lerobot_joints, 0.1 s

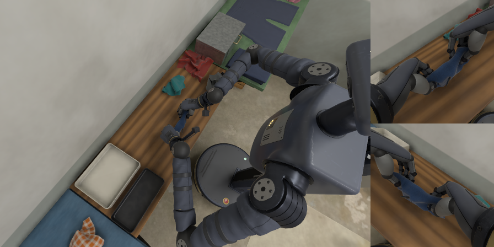R joints 57 34 -88 116 22 -60 84, 461 5 57, -2 29 -96, 97 24 5, 1, tips 15 42 123, 24 58 124, 6 57 124, -10 42 57, -22 42 52. L joints 23 46 -47 121 32 -58 50, 459 110 57, -2 -30 -95, -97 24 -5, 6, tips 16 -40 122, 21 -60 124, 4 -62 125, -12 -58 121, -28 -60 109. Torso joints 716. Base. Camera 311 347 876, 14 -35 -92, -85 -52 7
{"right_j1.pos": 57.0, "right_j2.pos": 34.3, "right_j3.pos": -88.4, "right_j4.pos": 115.9, "right_j5.pos": 22.0, "right_j6.pos": -60.4, "right_j7.pos": 84.4, "right_grip.pos": 1, "right_thumb_x.pos": 15.2, "right_thumb_y.pos": 41.7, "right_thumb_z.pos": 123.0, "right_index_x.pos": 23.7, "right_index_y.pos": 57.8, "right_index_z.pos": 124.4, "right_middle_x.pos": 5.8, "right_middle_y.pos": 56.7, "right_middle_z.pos": 124.1, "right_ring_x.pos": -10.5, "right_ring_y.pos": 42.4, "right_ring_z.pos": 57.1, "right_little_x.pos": -22.1, "right_little_y.pos": 41.6, "right_little_z.pos": 51.9, "left_j1.pos": 23.1, "left_j2.pos": 45.7, "left_j3.pos": -47.1, "left_j4.pos": 121.4, "left_j5.pos": 31.6, "left_j6.pos": -58.5, "left_j7.pos": 49.7, "left_grip.pos": 6, "left_thumb_x.pos": 15.8, "left_thumb_y.pos": -39.8, "left_thumb_z.pos": 122.3, "left_index_x.pos": 20.8, "left_index_y.pos": -60.0, "left_index_z.pos": 124.2, "left_middle_x.pos": 4.1, "left_middle_y.pos": -61.6, "left_middle_z.pos": 125.0, "left_ring_x.pos": -12.1, "left_ring_y.pos": -57.8, "left_ring_z.pos": 121.4, "left_little_x.pos": -27.9, "left_little_y.pos": -59.5, "left_little_z.pos": 109.3, "t1.pos": 716.1, "forward.pos": 0.0, "left.pos": 0.0, "turn_left.pos": 0.0}

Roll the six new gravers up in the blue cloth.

{"right_j1.pos": 58.1, "right_j2.pos": 34.5, "right_j3.pos": -87.6, "right_j4.pos": 117.4, "right_j5.pos": 23.7, "right_j6.pos": -61.9, "right_j7.pos": 84.0, "right_grip.pos": 0, "right_thumb_x.pos": 16.2, "right_thumb_y.pos": 48.3, "right_thumb_z.pos": 120.4, "right_index_x.pos": 22.6, "right_index_y.pos": 54.3, "right_index_z.pos": 123.4, "right_middle_x.pos": 5.9, "right_middle_y.pos": 54.2, "right_middle_z.pos": 123.1, "right_ring_x.pos": -10.5, "right_ring_y.pos": 42.5, "right_ring_z.pos": 58.3, "right_little_x.pos": -21.4, "right_little_y.pos": 41.0, "right_little_z.pos": 51.5, "left_j1.pos": 24.3, "left_j2.pos": 46.1, "left_j3.pos": -46.5, "left_j4.pos": 122.8, "left_j5.pos": 33.0, "left_j6.pos": -60.5, "left_j7.pos": 50.0, "left_grip.pos": 6, "left_thumb_x.pos": 15.7, "left_thumb_y.pos": -40.9, "left_thumb_z.pos": 122.0, "left_index_x.pos": 20.5, "left_index_y.pos": -59.2, "left_index_z.pos": 124.0, "left_middle_x.pos": 4.1, "left_middle_y.pos": -61.5, "left_middle_z.pos": 125.0, "left_ring_x.pos": -12.1, "left_ring_y.pos": -57.8, "left_ring_z.pos": 121.4, "left_little_x.pos": -27.8, "left_little_y.pos": -59.5, "left_little_z.pos": 109.3, "t1.pos": 716.1, "forward.pos": 0.1, "left.pos": 0.0, "turn_left.pos": 0.0}
